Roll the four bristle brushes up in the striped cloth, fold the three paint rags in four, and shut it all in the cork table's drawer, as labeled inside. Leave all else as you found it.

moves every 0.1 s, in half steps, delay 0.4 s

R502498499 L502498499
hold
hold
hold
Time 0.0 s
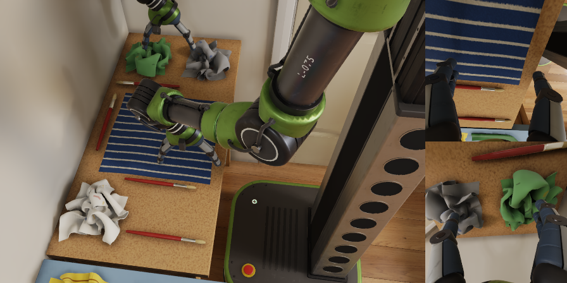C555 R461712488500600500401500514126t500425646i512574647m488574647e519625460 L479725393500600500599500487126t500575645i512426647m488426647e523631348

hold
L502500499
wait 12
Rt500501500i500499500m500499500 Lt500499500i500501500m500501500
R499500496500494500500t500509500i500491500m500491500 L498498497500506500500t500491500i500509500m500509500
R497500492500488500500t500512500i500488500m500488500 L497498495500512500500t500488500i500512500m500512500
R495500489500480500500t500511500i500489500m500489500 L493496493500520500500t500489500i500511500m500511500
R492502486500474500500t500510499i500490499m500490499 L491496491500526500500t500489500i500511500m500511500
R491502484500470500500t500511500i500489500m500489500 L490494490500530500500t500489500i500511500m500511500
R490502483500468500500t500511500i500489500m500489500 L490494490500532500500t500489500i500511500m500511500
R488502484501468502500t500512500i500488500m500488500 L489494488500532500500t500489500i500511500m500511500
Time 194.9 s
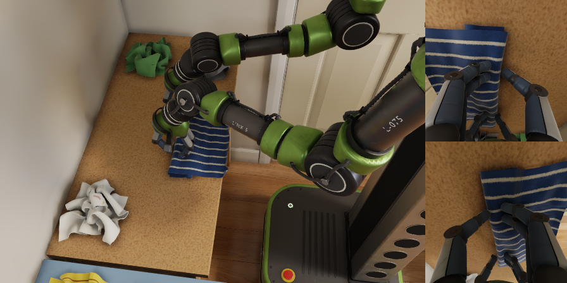C555 R474727436500600500599500487018t500482645i512517646m488517646e577657442 L470727402500600500401500513018t500519646i512483647m488483647e553654347

R486502500 L484504502
R484500502 L484502502
R482500503 L484500502
R482502503 L484500502
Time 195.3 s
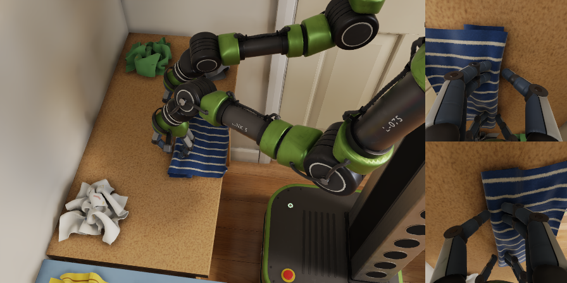C555 R474727436500600500599500487018t500482645i512517647m488517647e576656441 L469727402500600500401500513018t500519646i512483647m488483647e553654347

R484500502m500501500 L484500502
R484500502 L484502502
R484500502 L484500502m500499501
R484500502 L484500502
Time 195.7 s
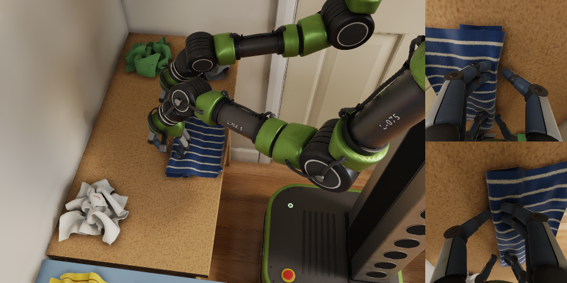C555 R471727436500600500599500487018t500482645i512517647m488517647e573656441 L466727402500600500401500513018t500519646i512483647m488483646e551654348

R484500502 L484502502
R484500502 L484502502
R482500503 L484500502
R482502503m500501500 L484500502i500499500
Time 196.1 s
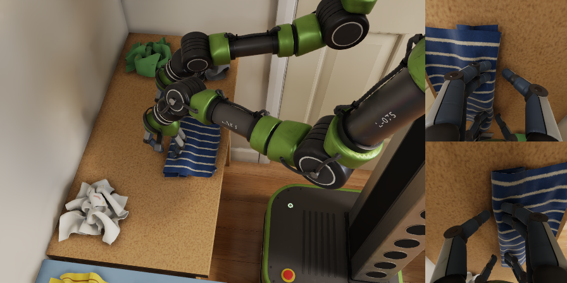C555 R468727437500600500599500487018t500482645i512517647m488517647e570656441 L464727403500600500401500513018t500519646i512483647m488483646e548653350

R484500502 L484500502m500498501
R488498501 L488500501
Lm500498500
hold
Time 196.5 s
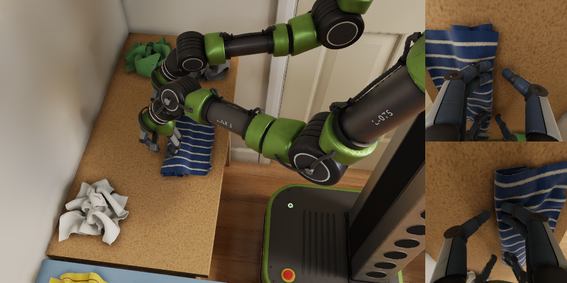C555 R465727437500600500599500487018t500482645i512517647m488517646e567655441 L461727403500600500401500513018t500519646i512483647m488484647e546652351

Li500501500m500500499
Rm500499500 Lm500501500
Lm500501500
hold
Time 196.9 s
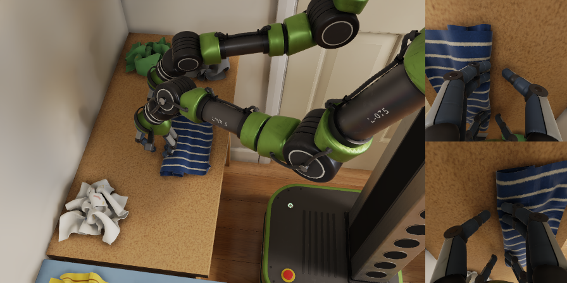C555 R463727437500600500599500487019t500482645i512517647m488517646e565655441 L458727403500600500401500513019t500519646i512483647m488482647e544651352

R502494499 L500494500
R500484500 L500484500
R506474498 L506474498i500499500
R518466497 L519466496
R535468495 L535470495
R549476493 L549476493
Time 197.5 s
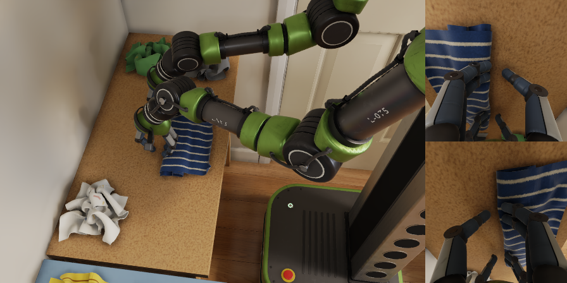C555 R463727438500600500599500487018t500482645i512517647m488517646e565655441 L458727403500600500401500513019t500519646i512484647m488483647e544651352

R560488492 L557488491
R564494489 L562492491
R565496491 L562496491
R565498491 L565500491
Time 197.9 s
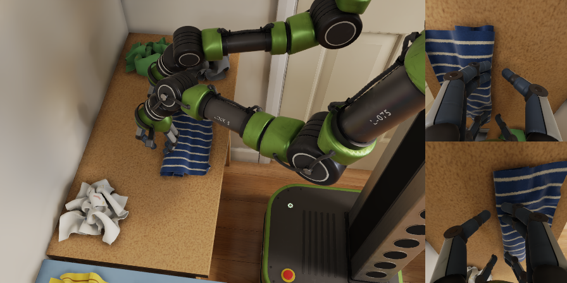C555 R466722437500600500599500487018t500482645i512517647m488517646e570656441 L461722403500600500401500513019t500519646i512483647m488483647e549653349

R557504491 L557504491
R544512493 L544512493
R528514495 L527514496
R513512498 L515512497
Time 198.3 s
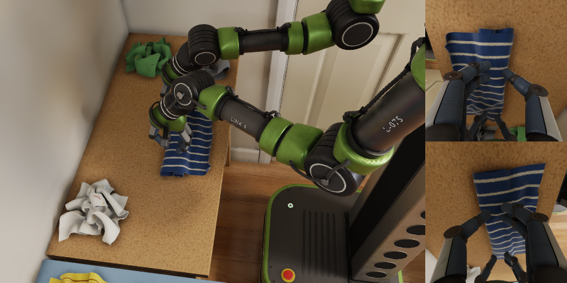C555 R474721436500600500599500487018t500482645i512517647m488517646e578657442 L470721402500600500401500513019t500519646i512483647m488483647e554655346

hold
hold
hold
hold
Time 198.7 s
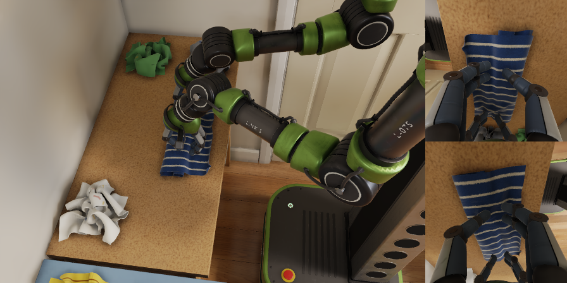C555 R482723435500600500599500487018t500482645i512517647m488517646e585657442 L477723400500600500401500513019t500519646i512483647m488483647e560656342

R502502499 L502504499
R502508499 L502508499
R502512499 L500514500
R502514499500502500500 L500514500
R502514499 L500514500
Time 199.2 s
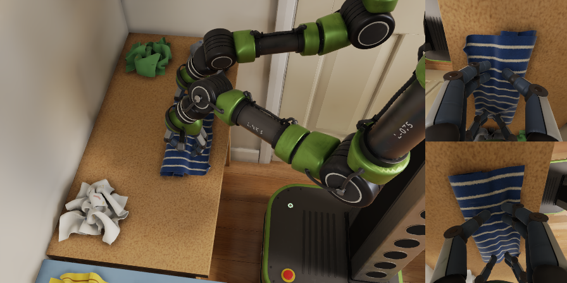C555 R483724435500600500599500487018t500482645i512517647m488517646e585657442 L478723400500600500401500513019t500519646i512483647m488483647e560656342

R502514499 L502514499
hold
hold
Lt500500499
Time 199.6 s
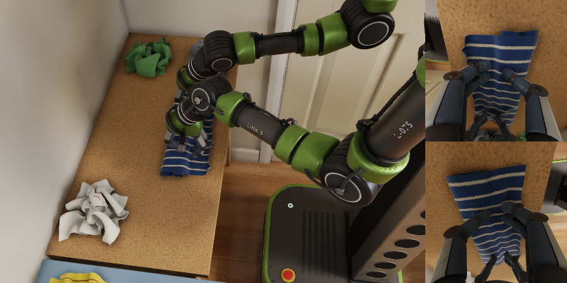C555 R483725435500600500599500486018t500482645i512517647m488517646e585657442 L478725401500600500401500513019t500519646i512483647m488483647e560656342

hold
hold
hold
hold
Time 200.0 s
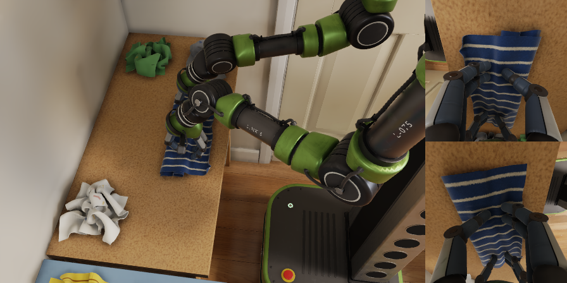C555 R483727435500600500599500486018t500482645i512517647m488517646e585657442 L478727401500600500401500513019t500518646i512483647m488483647e559656342

R500500500 L500500500t500500501
R496500501 L496500501
R488500501 L488500501
R481500504 L481500501
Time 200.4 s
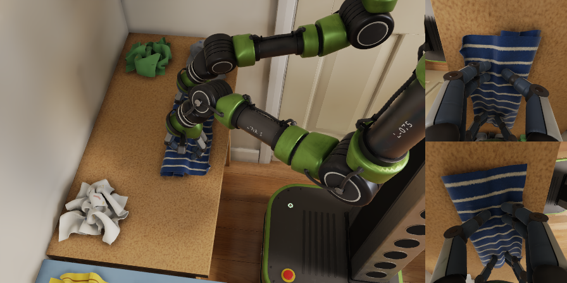C555 R483727435500600500599500486018t500482645i512517647m488517646e585657442 L478727400500600500401500513018t500518645i512483647m488483647e559656342

R475500503 L477500502
R473500504 L475500503
R474500501 L473498504t500501500
R475500503t500499501 L473500504
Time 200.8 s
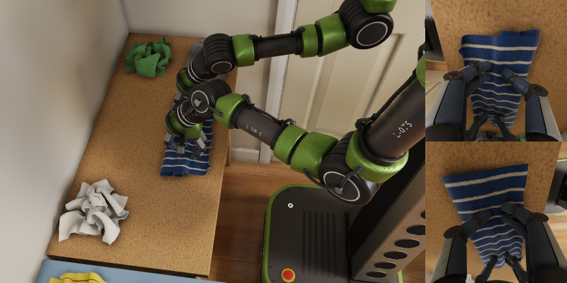C555 R482727435500600500599500486018t500482645i512517647m488517646e584657442 L477727401500600500401500513017t500517645i512483647m488483647e559656343

R473500504 L473500504t500502500
R473500504t500498501 L473500504
R472500502 L472500502t500502501
R471500504 L472500502i500501500
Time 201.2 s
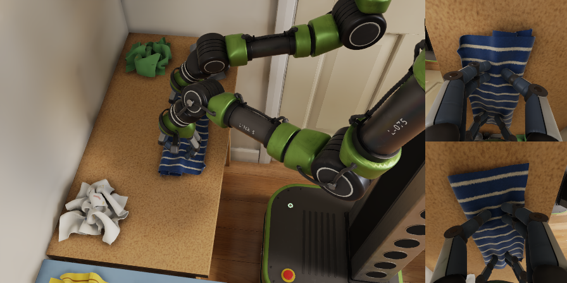C555 R477727435500600500599500486017t500483645i512517647m488517646e579657442 L472727401500600500401500513018t500517645i512483647m488483647e555655345

R473502504t500495502 L472500502
R472502505 L473502504
R473500504 L473502504
R473500504t500497501 L473502504t500502501
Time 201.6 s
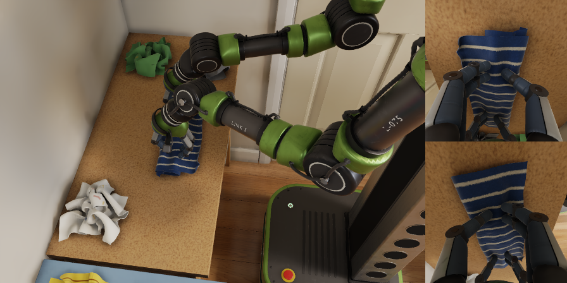C555 R473727436500600500599500486016t500484645i512517647m488517646e574656441 L468727402500600500401500513018t500518645i512482647m488483647e551654348

R473498504 L475500503
R473500504t500497500 L475500503
R473502504 L473500504t500501500
R473502504 L473500504
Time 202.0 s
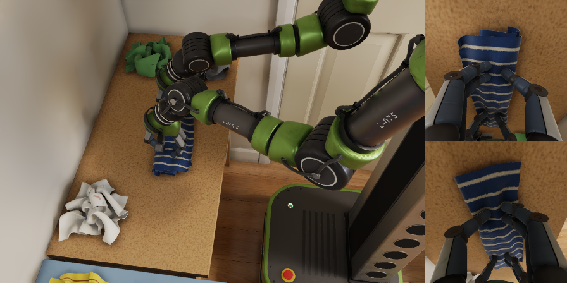C555 R468727437500600500599500486018t500482646i512517647m488517646e570656441 L463727403500600500401500513018t500518646i512483647m488483646e548653350

R473500504 L473500504t500499499
R473498504 L473500504
R475500503t500501500m500501501 L474500501
R473500504500500500500t500502500 L472498502
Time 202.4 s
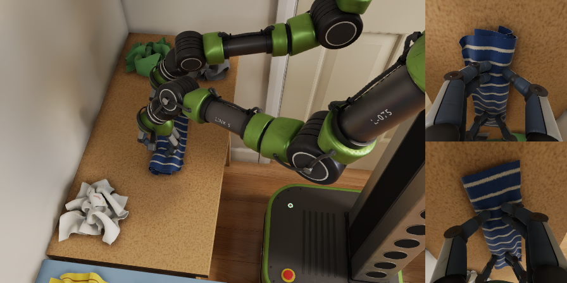C555 R464727437500600500599500486019t500480646i512517647m488517646e566655441 L459727403500600500401500513019t500519646i512483647m488483646e545652351

R473500504 L474500501
R473500504t500502500 L473498504
R471500504 L473500504
R472500502m500497499 L473500504
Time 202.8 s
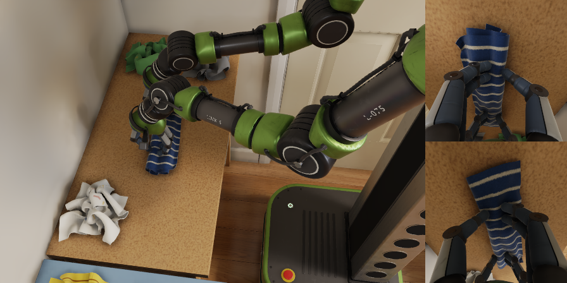C555 R460727438500600500599500486021t500479646i512517647m488517646e562654441 L455727404500600500401500513018t500518645i512483647m488483646e541650353

R471500504m500495499 L473500504
R473504504m500495499 L472500502
R476502505 L475502503
R481498504i500501500 L480500502i500499500
